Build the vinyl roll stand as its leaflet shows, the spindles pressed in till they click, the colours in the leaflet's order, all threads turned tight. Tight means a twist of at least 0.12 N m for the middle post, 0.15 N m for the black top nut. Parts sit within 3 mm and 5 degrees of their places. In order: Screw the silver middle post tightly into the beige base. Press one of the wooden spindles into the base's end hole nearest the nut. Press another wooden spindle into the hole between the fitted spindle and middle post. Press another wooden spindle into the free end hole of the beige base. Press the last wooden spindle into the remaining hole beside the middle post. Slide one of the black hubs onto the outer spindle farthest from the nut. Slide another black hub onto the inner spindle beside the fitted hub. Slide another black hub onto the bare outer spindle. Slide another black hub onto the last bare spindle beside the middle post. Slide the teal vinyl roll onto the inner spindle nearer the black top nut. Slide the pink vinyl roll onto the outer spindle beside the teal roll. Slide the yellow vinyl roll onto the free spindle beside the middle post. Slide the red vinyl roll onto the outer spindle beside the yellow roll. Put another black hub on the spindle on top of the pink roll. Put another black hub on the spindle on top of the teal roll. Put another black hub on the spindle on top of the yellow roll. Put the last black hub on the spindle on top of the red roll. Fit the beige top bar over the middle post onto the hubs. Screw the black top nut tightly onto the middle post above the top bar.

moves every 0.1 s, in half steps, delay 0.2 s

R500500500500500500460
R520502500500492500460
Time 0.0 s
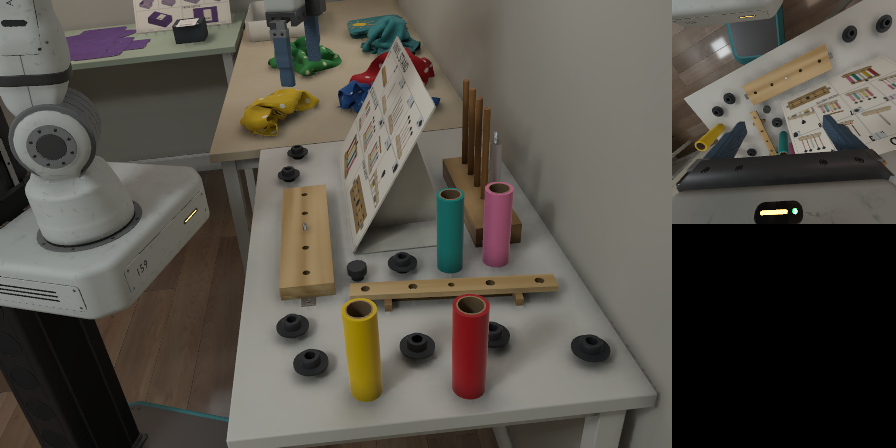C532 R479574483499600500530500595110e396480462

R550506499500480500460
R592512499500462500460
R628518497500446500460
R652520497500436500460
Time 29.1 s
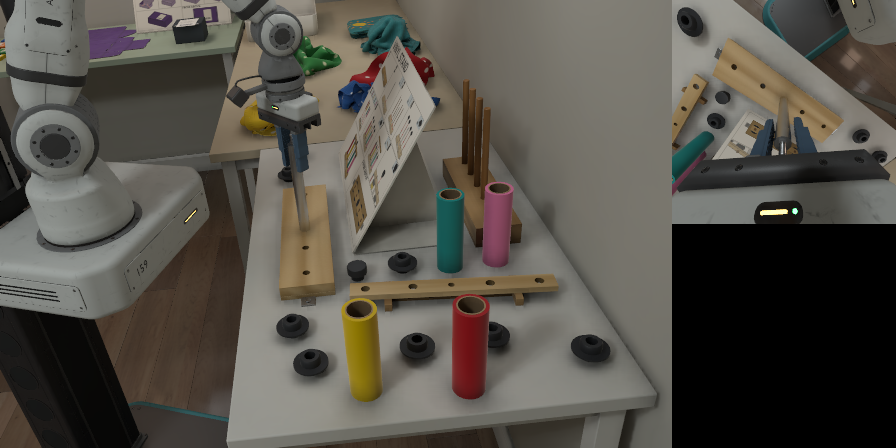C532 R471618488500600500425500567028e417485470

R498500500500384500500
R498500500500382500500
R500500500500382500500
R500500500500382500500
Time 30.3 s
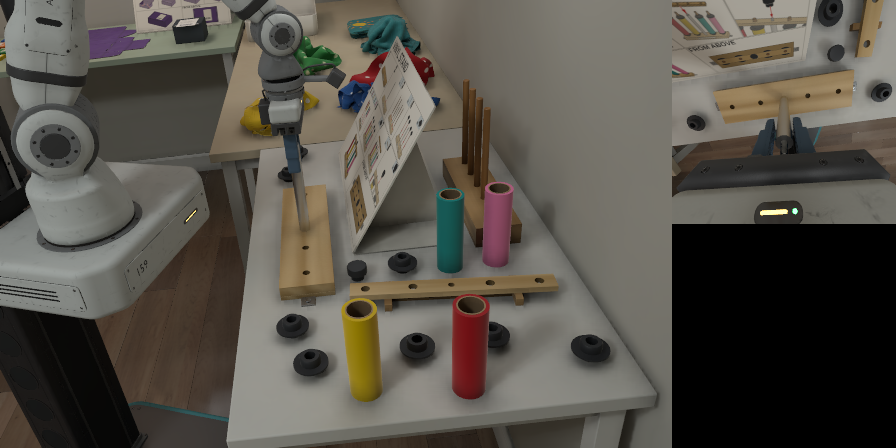C532 R471618488499600500503500400021e417485470

R500500502500532500500
R500500502500580500496
R500500502500614500500
R500500502500626500500
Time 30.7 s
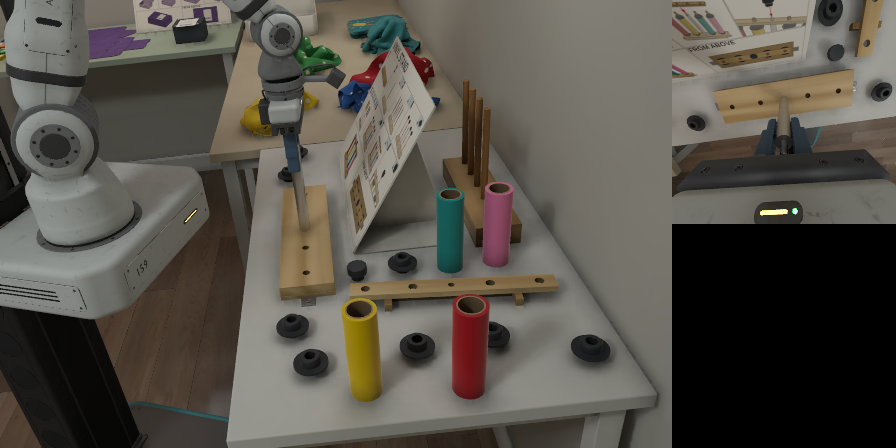C532 R471618488499600500491500400020e417485470

R500500500500626500500
R500500500500626500500
R500500500500626500500
R500500500500626500500
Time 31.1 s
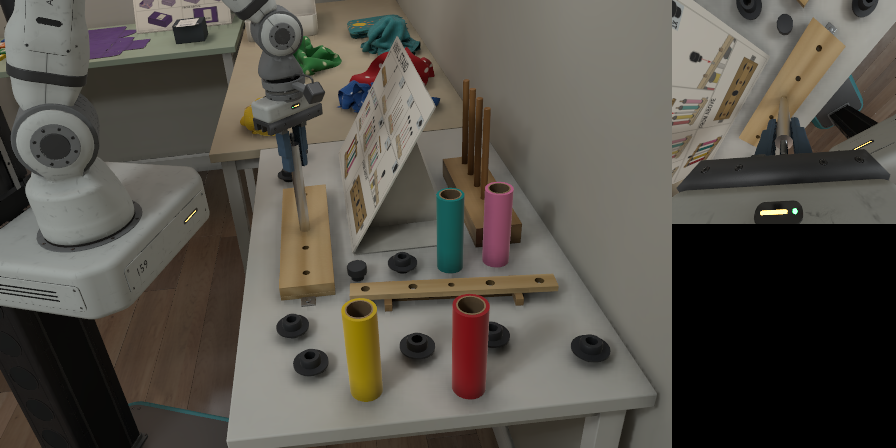C532 R471618488499600500419500442020e417485470

R500500498500608500500
R498500498500576500500
R498500498500552500500
R498500498500542500500
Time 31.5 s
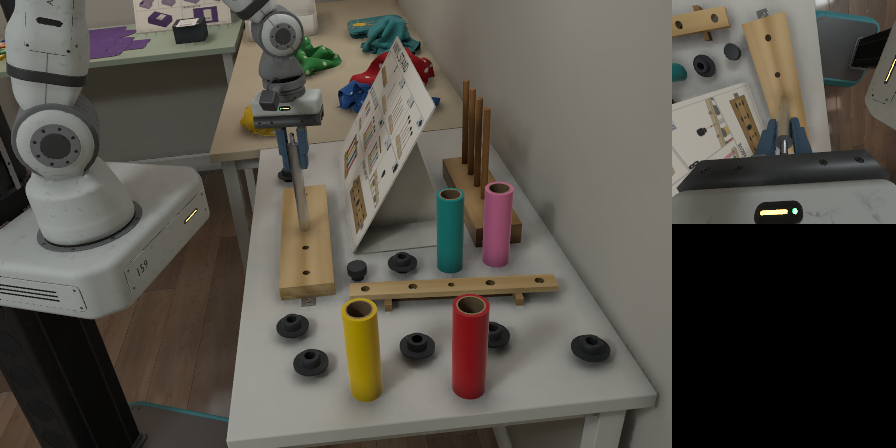C532 R471618488500600500401500517020e417485470

R498500498500542500500
R498500498500542500500
R498500498500562500500
R498500498500592500500
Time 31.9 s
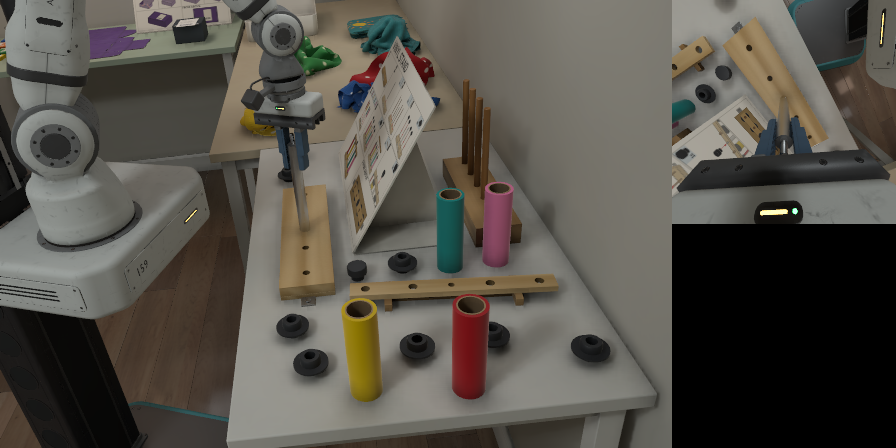C532 R471618488500600500411500546020e417485470

R498500498500616500500
R498500498500626500500
R496500498500628500500
R496500500500626500500
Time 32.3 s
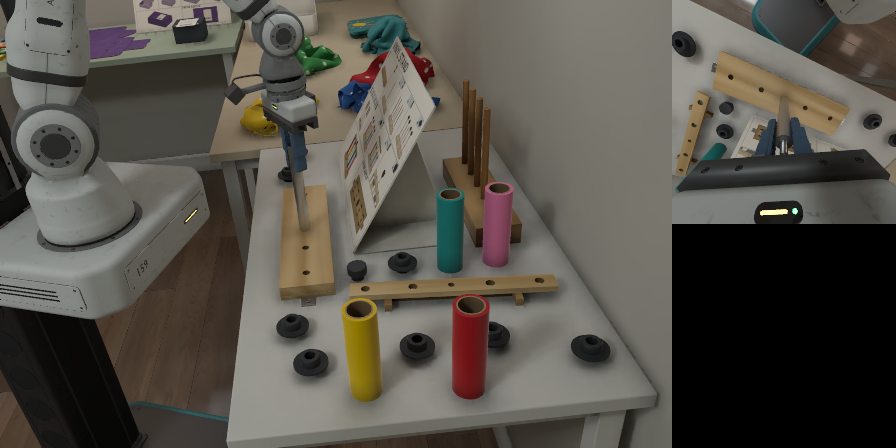C532 R471618488500600500458500591020e418485470

R496500500500626500500
R496500500500626500500
R496500500500628500500
R496500500500628500500
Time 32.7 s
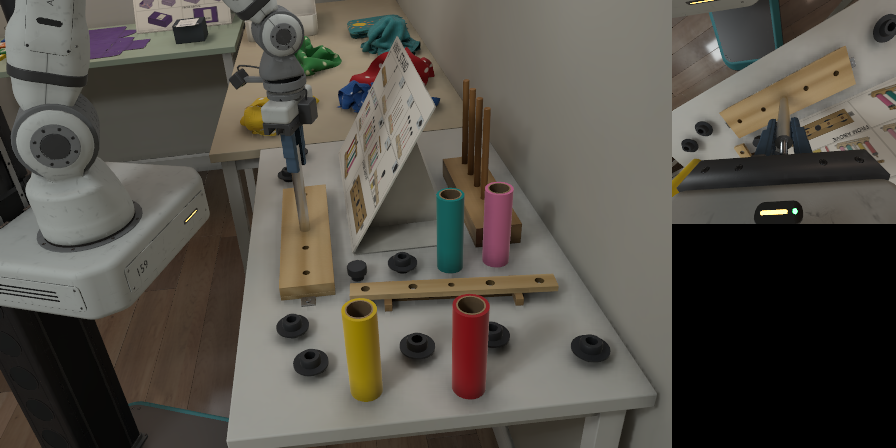C532 R471618488500600500543500590020e418485470

R496500502500626500500
R496500502500626500500
R496500502502626500500
R498500502502628500500
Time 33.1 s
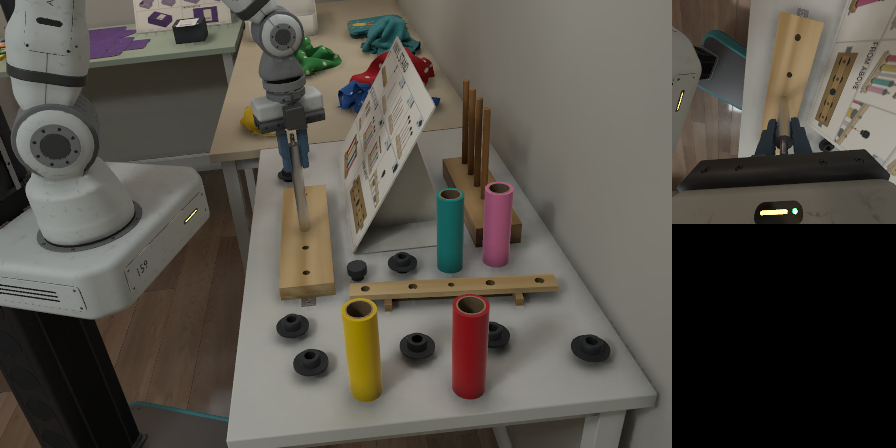C532 R471618488500600500597500524020e418485470

R498500502500628500500
R498500502500626500500
R498500502500596500500
R498500502500548500500
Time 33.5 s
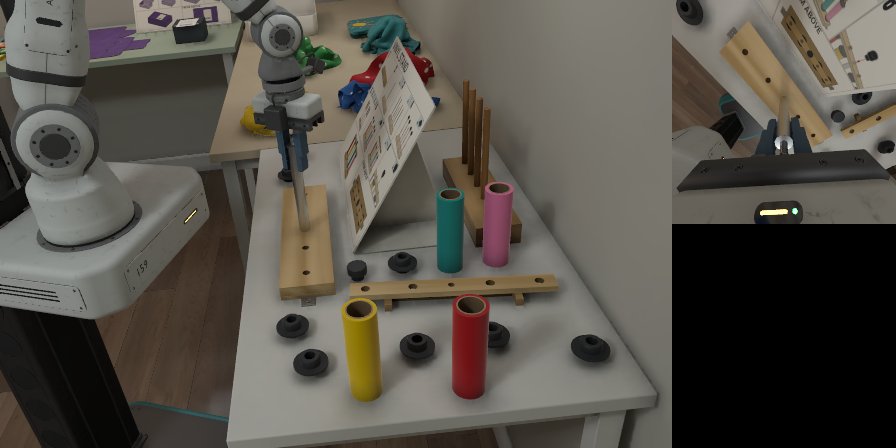C532 R471618488500600500580500440020e417485470

R498500502500514500500
hold
hold
R500500500500500500500
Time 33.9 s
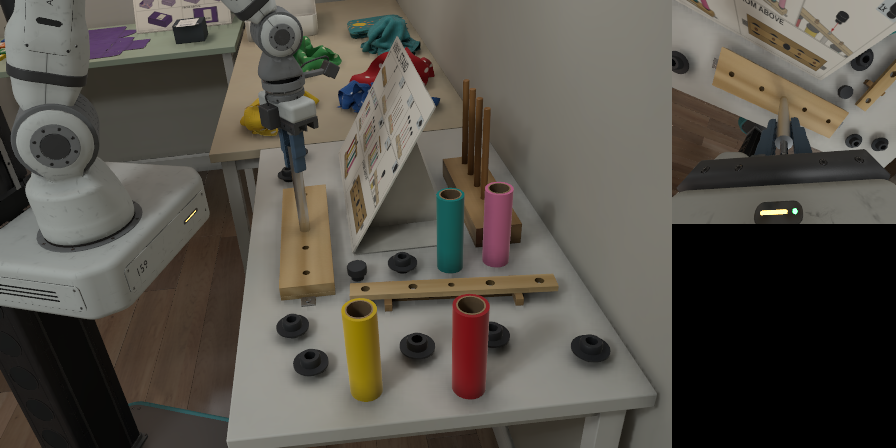C532 R471618488500600500557500418020e417485470

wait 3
R500500500500500500510
R500500500500500500508
hold
hold
R500500500500494500500
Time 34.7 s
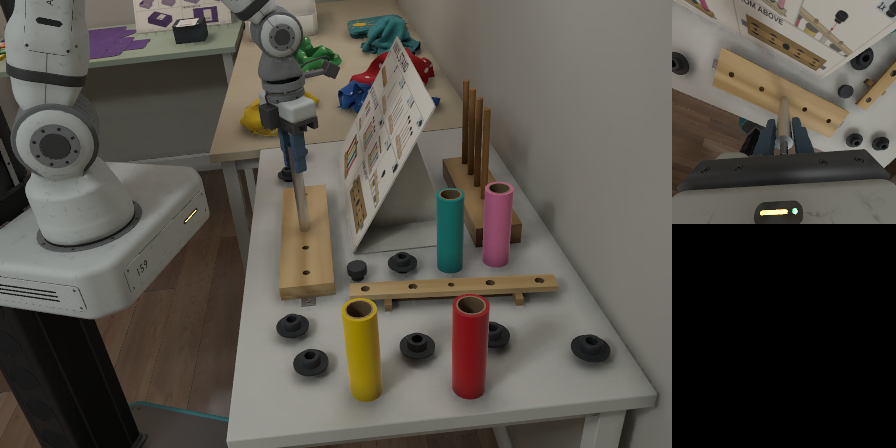C532 R471618488500600500556500417027e418485470

R500500500500458500500
R498500502500418500500
R500498502500394500500
R500498500500390500500
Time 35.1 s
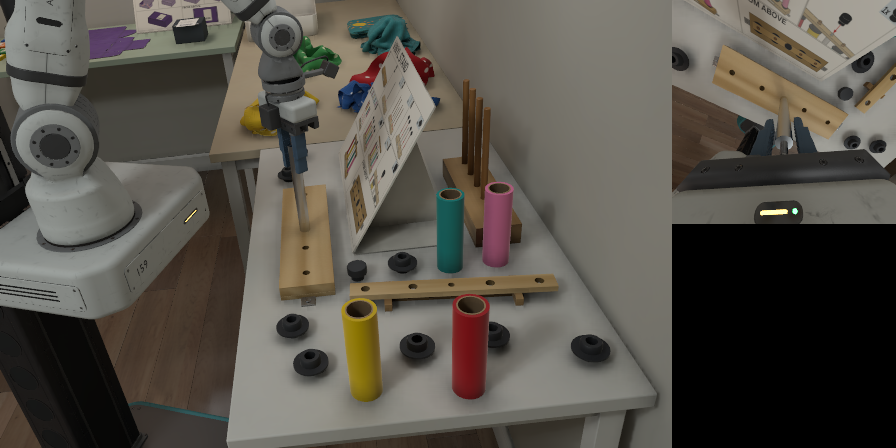C532 R471618488500600500564500423028e418485470

R502500498500390500500
R500500498500390500500
R500500500500388500500
R500500502500388500500
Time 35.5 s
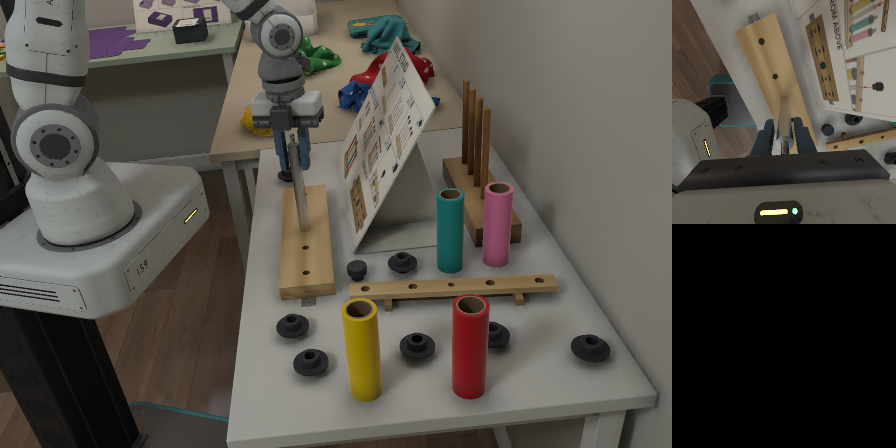C532 R471618488500600500599500487028e417485470

R500500502500388500500
R500500500500388500500
R500500500500390500500
R500500500500390500500
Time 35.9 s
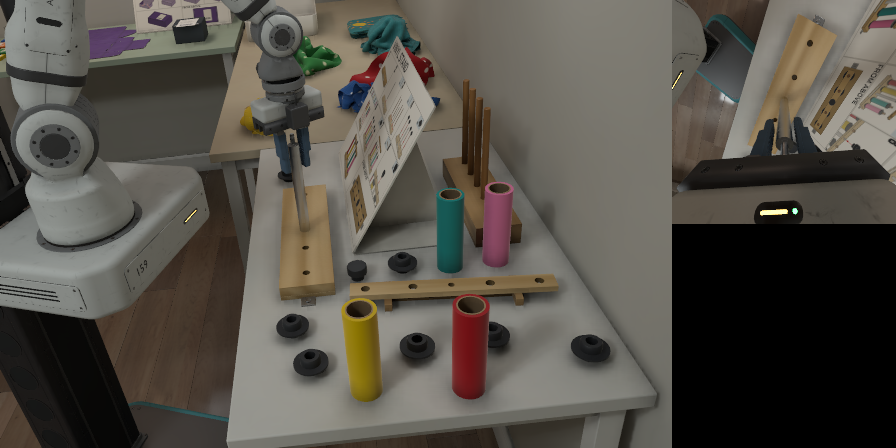C532 R471618488500600500580500561028e418485470

R500500500500388500500
R500498500500392500482
R500498500500428500500
R500500500500468500500
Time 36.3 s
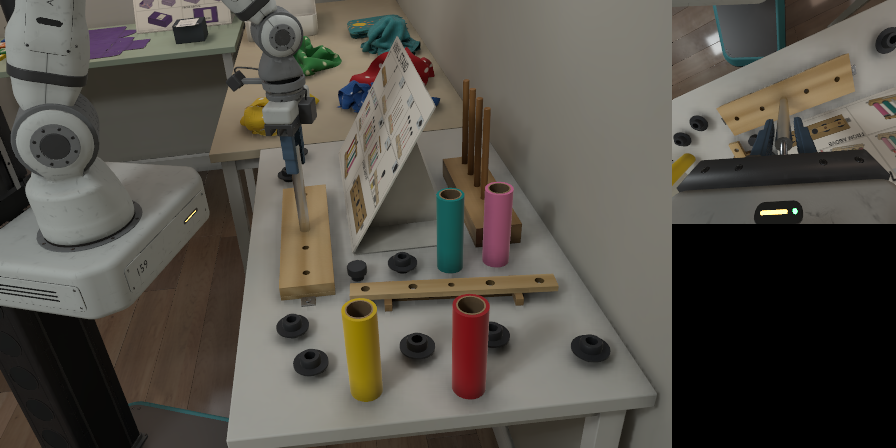C532 R471618488500600500515500599028e418485470

R500500500
R500500502500504500500
R500500500500538500500
R500500500500578500500
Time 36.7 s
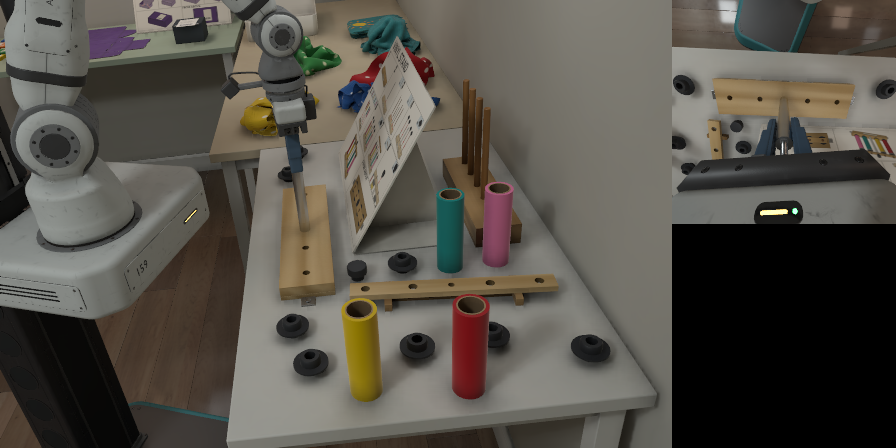C532 R471618488500600500482500598020e417485470

R500500500500602500500
R500500500500606500500
R500500500500606500500
R500500500500606500500
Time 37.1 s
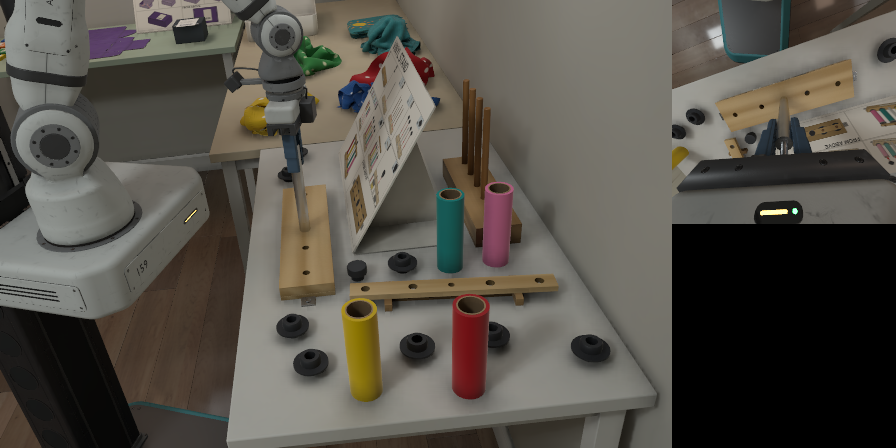C532 R471618488500600500525500597019e417485470

R500500500500608500500
R498500500500608500500
R498500498500608500500
R498500498500606500500
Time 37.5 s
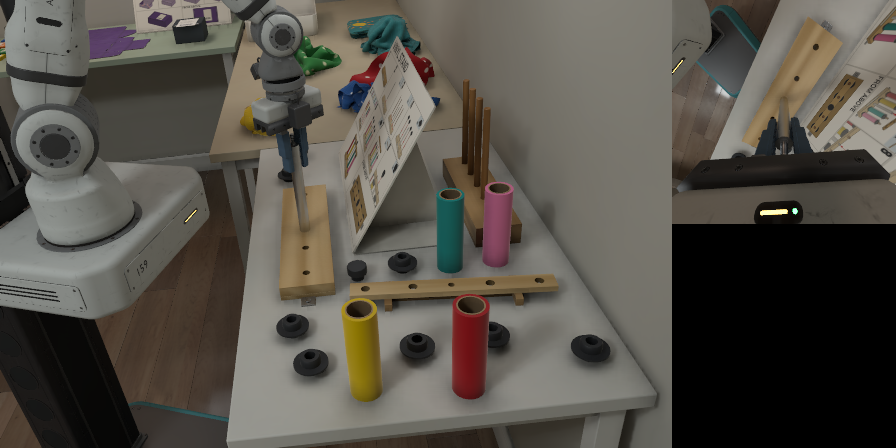C532 R471618488500600500584500554019e418485470

R498500498500596500500
R498500498500582500500
R498500500500564500500
R498500500500548500500
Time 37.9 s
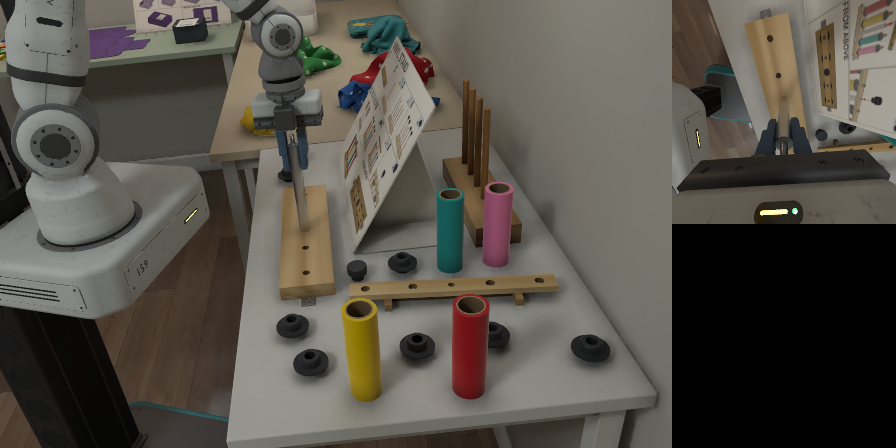C532 R471618488500600500599500485019e417485470

R498500498500528500500
hold
R498500500500504500500
hold
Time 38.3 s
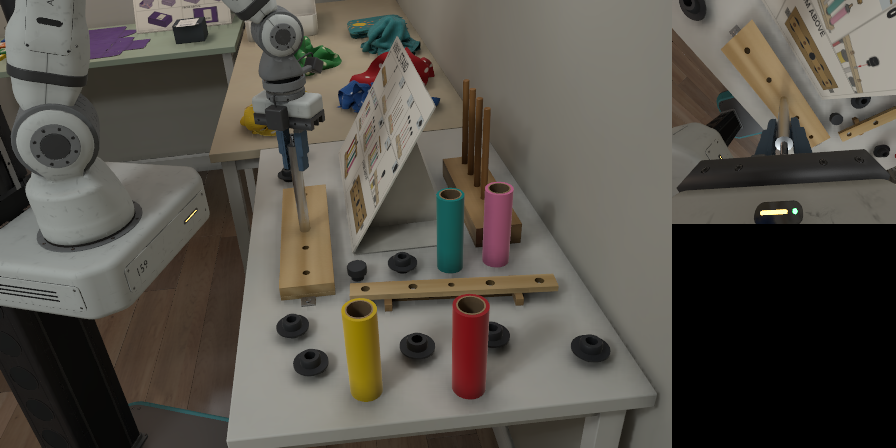C532 R471618488500600500588500453019e418485470

hold
R498500498500500500517
hold
hold
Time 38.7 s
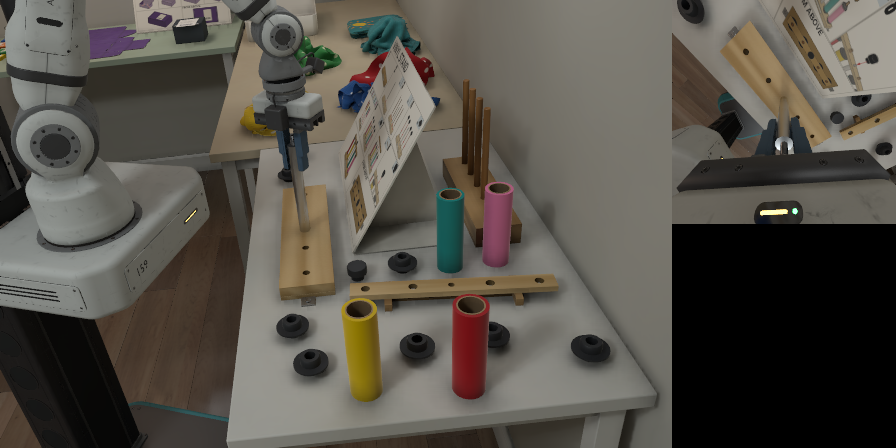C532 R471618488500600500587500451019e418485470

hold
R500500502
hold
R500482500
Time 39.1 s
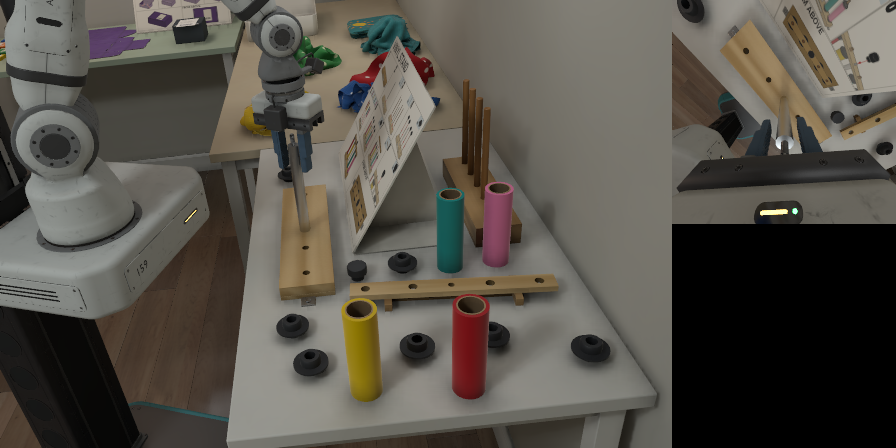C532 R471618488500600500587500451036e418485470

R500446498
R506406499500498500494
R516378502500494500500
R541368504500486500500
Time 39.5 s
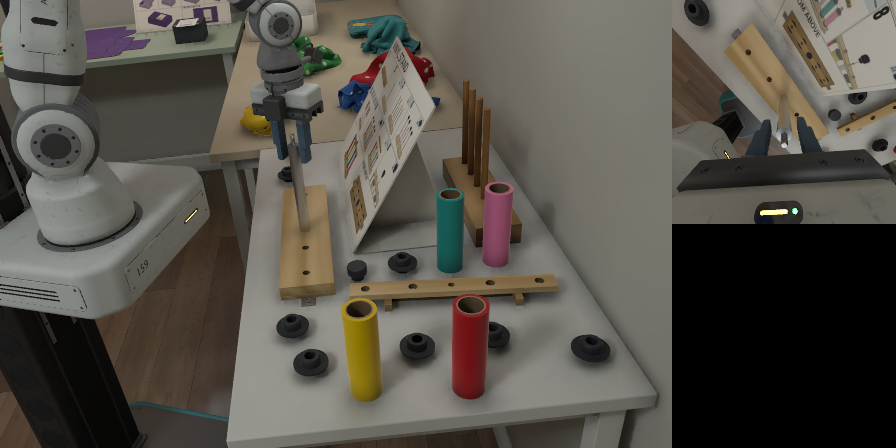C532 R471611488500600500587500451036e414484469

R571370507500476500500
R601382510500468500500
R624400512498466500500
R640430514498466500500
